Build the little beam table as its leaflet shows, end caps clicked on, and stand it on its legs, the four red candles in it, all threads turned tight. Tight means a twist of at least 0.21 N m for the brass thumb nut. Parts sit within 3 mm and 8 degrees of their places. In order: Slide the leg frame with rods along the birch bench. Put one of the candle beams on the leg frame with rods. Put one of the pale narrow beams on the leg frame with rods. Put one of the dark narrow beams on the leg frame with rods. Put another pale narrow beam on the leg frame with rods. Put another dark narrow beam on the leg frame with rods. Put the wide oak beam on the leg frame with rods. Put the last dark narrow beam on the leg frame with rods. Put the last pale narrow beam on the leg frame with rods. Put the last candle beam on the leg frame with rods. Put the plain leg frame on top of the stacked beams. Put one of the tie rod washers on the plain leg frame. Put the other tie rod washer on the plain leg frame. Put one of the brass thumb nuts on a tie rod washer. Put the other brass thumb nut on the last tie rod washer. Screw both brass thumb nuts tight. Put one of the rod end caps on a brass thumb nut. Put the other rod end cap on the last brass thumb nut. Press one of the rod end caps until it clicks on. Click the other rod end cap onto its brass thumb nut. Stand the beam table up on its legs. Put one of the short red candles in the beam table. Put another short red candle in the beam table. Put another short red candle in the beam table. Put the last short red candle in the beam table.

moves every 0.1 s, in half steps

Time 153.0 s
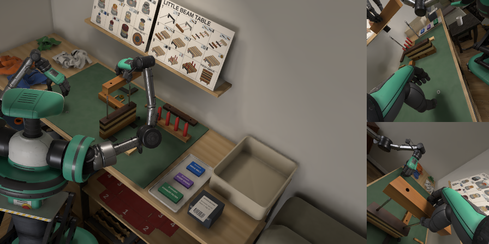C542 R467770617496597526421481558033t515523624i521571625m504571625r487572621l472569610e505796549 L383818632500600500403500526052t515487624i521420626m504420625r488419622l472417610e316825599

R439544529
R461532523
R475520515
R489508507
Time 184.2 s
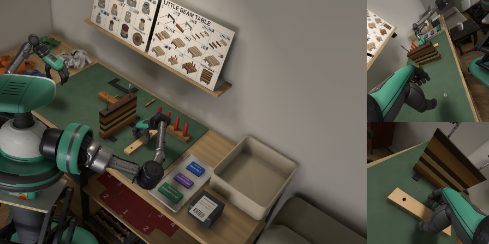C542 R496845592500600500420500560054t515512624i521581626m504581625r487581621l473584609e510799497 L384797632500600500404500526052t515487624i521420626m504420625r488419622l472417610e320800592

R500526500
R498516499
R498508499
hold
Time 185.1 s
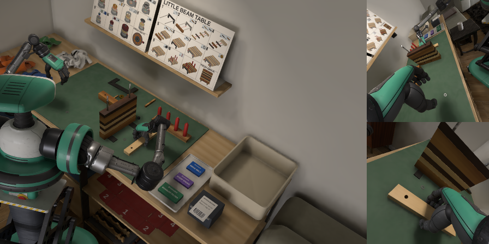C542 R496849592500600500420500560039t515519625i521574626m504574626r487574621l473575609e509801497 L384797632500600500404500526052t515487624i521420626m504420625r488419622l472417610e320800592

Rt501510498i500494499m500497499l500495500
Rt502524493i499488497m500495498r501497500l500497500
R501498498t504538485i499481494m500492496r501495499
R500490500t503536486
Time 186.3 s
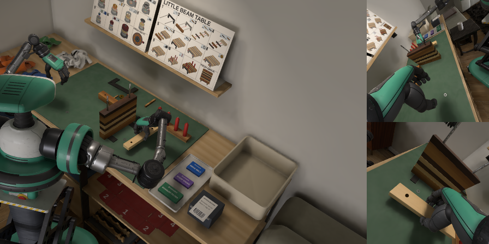C542 R496839592500600500420500560033t516523624i521571626m504571625r487570622l473567609e510798497 L384797632500600500404500526052t515487624i521420626m504420625r488419622l472417610e320800592

Rt499517495r500497499
Rt499518495
R501490503t499522494i499487497m501494498
R498478511t500526492i499486496m501493498
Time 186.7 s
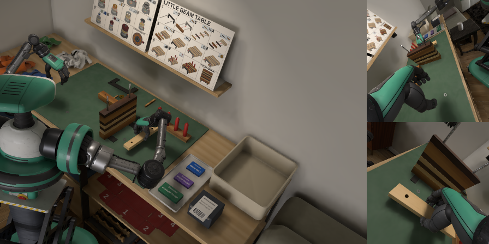C542 R496839592500600500420500560033t515522624i521570625m504570625r487570622l473567609e510798498 L384797632500600500404500526052t515487624i521420626m504420625r488419622l472417610e320800592

R496454523t501528492i499485496r501496499
R492428533i500485496e504490540
R487404541e498506562
R480390546500498500500
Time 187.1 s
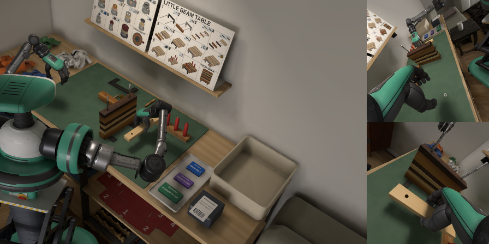C542 R495827598500600500420500561032t515523624i521570625m504570625r488570622l473567609e511796505 L384797632500600500404500526052t515487624i521420626m504420625r488419622l472417610e320800592

R474380547t501526493i499486497r500496499
R469376544t500525493
R463374543t500524493i500487497
R453376540t500522494m500494498r500497499
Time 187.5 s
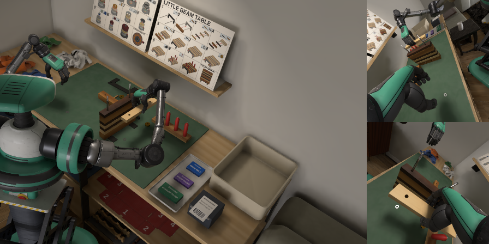C542 R489803607500600499420500560033t515523624i521570626m504570625r487570622l473567609e508796524 L384797632500600500404500526052t515487624i521420626m504420625r488419622l472417610e320800592

R444382536502498501500t500521494i500488497
R433392535t500520494i499489497e471458585
R425410532t500520495e474452568
R419436527e481452547
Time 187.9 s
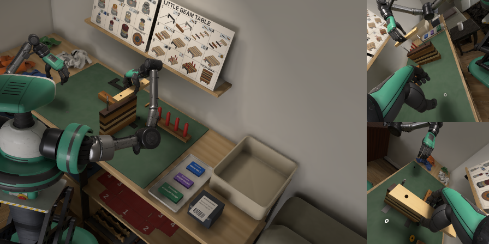C542 R477782615500600500420500559033t515523624i521570625m504570625r487570621l473567609e502789541 L384797632500600500404500526052t515487624i521420626m504420625r488419622l472417610e320800592

R418462521t500524493i500487497e482470534
R422488514m500493498
R430502512t501525493
R449510507
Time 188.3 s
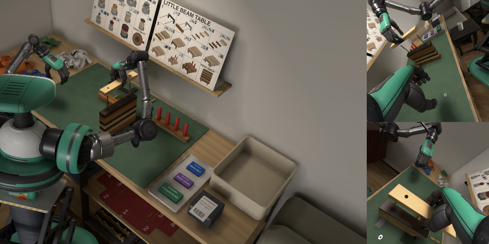C542 R461778619500600500420500559033t514523624i521570625m504570625r487570621l473567609e499785547 L384797632500600500404500526052t515487624i521420626m504420625r488419622l472417610e320800592

R470510503
R488506500t501524493
R497500498
hold
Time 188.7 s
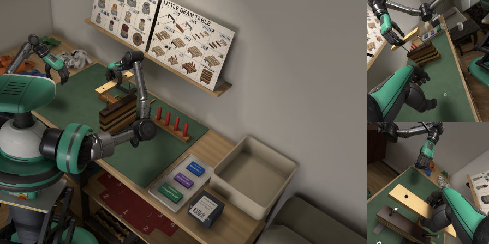C542 R457780619499600500420500560033t515523624i521570625m504570625r487570621l473567609e498786548 L384797632500600500404500526052t515487624i521420626m504420625r488419622l472417610e320800592

hold
R506498494
R512498488
R519500483500502500500
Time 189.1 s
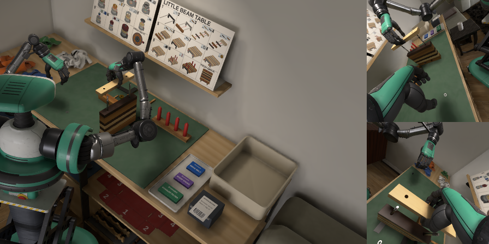C542 R458780618499600500420499560033t515523624i521570625m504570625r487570621l473567609e499787547 L383797632500600500404500526052t515487624i521420626m504420625r488419622l472417610e320800592

R520500482
R520502482500502500500
R516504484500502500500
R512506488
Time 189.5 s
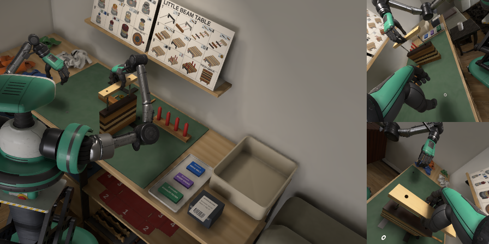C542 R462781615499600500421499561033t515523624i521570625m504570625r487570621l473567609e501787544 L384797632500600500404500526052t515487624i521420626m504420625r488419622l472417610e320800592

R506506494
R502510497
R501514498
R499516497
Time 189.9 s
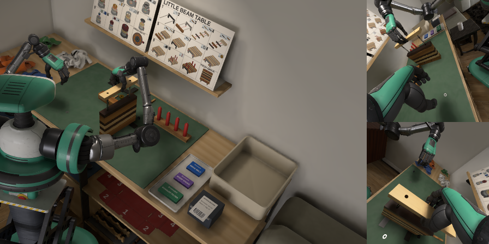C542 R463783614499600500421499561033t515523624i521570625m504570625r487570621l473567609e502789542 L384797632500600500404500526052t515487624i521420626m504420625r488419622l472417610e320800592

R498516499
R498510499
hold
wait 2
R501504498
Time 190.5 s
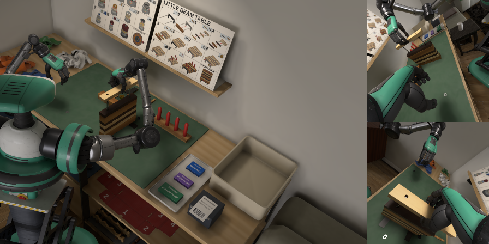C542 R463785614499600500421499561033t515523624i521570625m504570625r487570621l473567609e502790541 L384797632500600500404500526052t515487624i521420626m504420625r488419622l472417610e320800592

R500510500
R500522500
R498528499
R499526497
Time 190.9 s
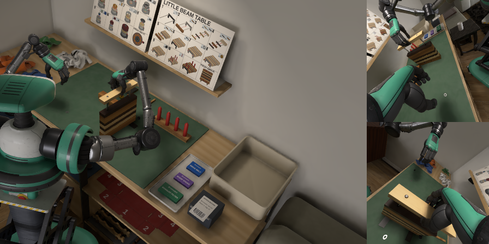C542 R463789615499600500421499561033t515523624i521570626m504570625r487570621l473567609e503792539 L384797632500600500404500526052t515487624i521420626m504420625r488419622l472417610e320800592

R499516497
R501506498
R500502500
hold
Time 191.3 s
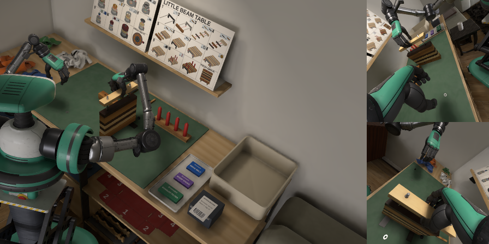C542 R463792614499600500421499561033t515523624i521570626m504570625r487570621l473567609e503793538 L384797632500600500404500526052t515487624i521420626m504420625r488419622l472417610e320800592

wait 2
R499502497
R499506497
R499514497
R500520500
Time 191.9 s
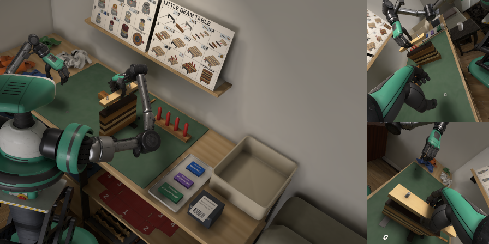C542 R463793614499600500421499561033t515523624i521570626m504570625r487570621l473567609e504793537 L384797632500600500404500526052t515487624i521420626m504420625r488419622l472417610e320800592

R500528500
R500530500
R499530497
R499528497
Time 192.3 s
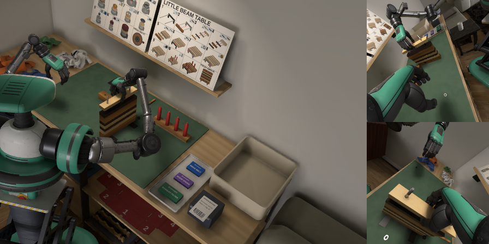C542 R463799614499600500421499561033t515523624i521570626m504570625r487570621l473567609e504796535 L384797632500600500404500526052t515487624i521420626m504420625r488419622l472417610e320800592

R499526497
R500522500
R500516500e503502490
R500512500t500518496i499490498m500495499e504498493
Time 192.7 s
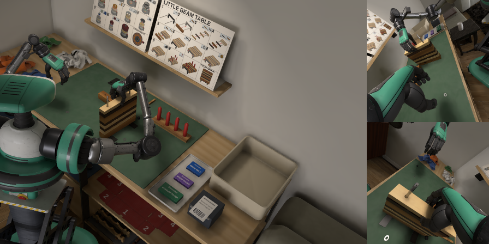C542 R463804614499600500421499561033t515523624i521570626m504570625r487570621l473567609e505797533 L384797632500600500404500526052t515487624i521420626m504420625r488419622l472417610e320800592

Rt500506499i500497500m500498500r500499500
Rt500499500i500501500m500501500r500501500l500501500
Rt500499500m500501500r500502500l500502500
Rt500499500i500502500m500502500r500502500l500503500
Rt500498500i500502500m500503500r500503500l500503500
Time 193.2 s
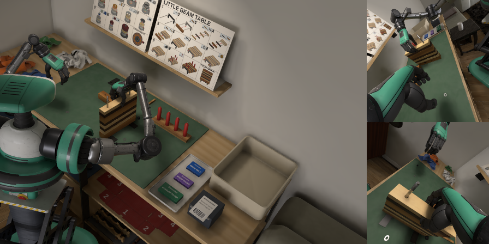C542 R463805614500600500421499561037t515520624i521573626m504573626r487572621l473569609e505797532 L384797632500600500404500526052t515487624i521420626m504420625r488419622l472417610e320800592

Rt500495500i500506500m500506500r500506500l500507500
Rt500492500i500508500m500507500r500508500l500511500
Rt500494500
Ri500503500l500507500
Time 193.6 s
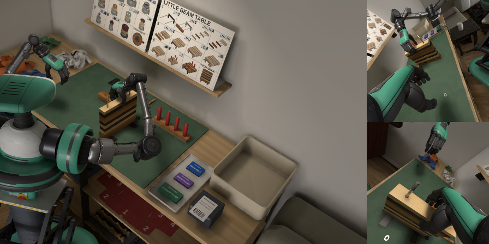C542 R463805614500600500421499561051t515513624i521580626m504580626r487580621l473580609e505797532 L384797632500600500404500526052t515487624i521420626m504420625r488419622l472417610e320800592

Rl500504500
hold
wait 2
R499486497 L500486500e494484503
R499468497 L501468498e487466506
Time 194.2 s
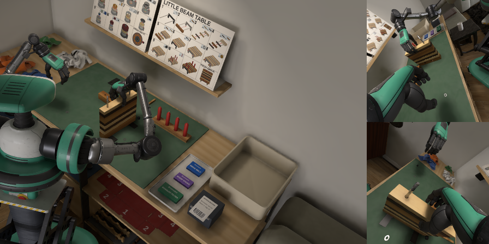C542 R463804614500600500421500561052t515513624i521580626m504580626r487581621l473583609e505797533 L384795632500600500404500526052t515487624i521420626m504420625r488419622l472417610e320799593

R498440499 L499440497e481438512
R498420499 L499420497e481420512
R501414498498500499500 L498414499e483412509
R501424498 L499424497e490422506
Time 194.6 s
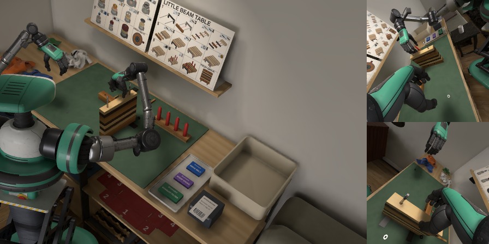C542 R463789614500600500421500561052t515513624i521580626m504580626r487581621l473583609e503792538 L384780632500600500403500526052t515487624i521420626m504420625r488419622l472417610e316785595

R499446497 L499446497e493444500
R498466499 L500466500e497464501
R500482500 L500482500
hold
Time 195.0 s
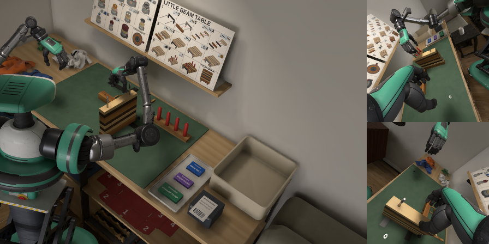C542 R463783614500600499421500561052t515513624i521580626m504580626r487581621l473583609e502788542 L384774632500600500403500526052t515487624i521420626m504420625r488419622l472417610e316776595

hold
hold
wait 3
B500501495
B500503486
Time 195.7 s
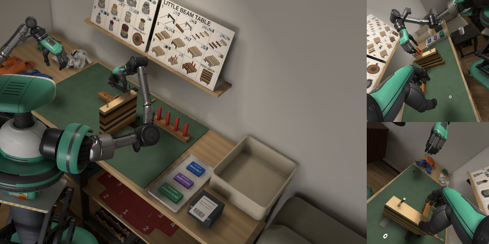C542 R463783614500600499421500561052t515513624i521580626m504580626r487581621l473583609e502788542 L384774632500600500404500526052t515487624i521420626m504420625r488419622l472417610e316776595

B499505474
B498508462
R503498495 B498515446
B499524429
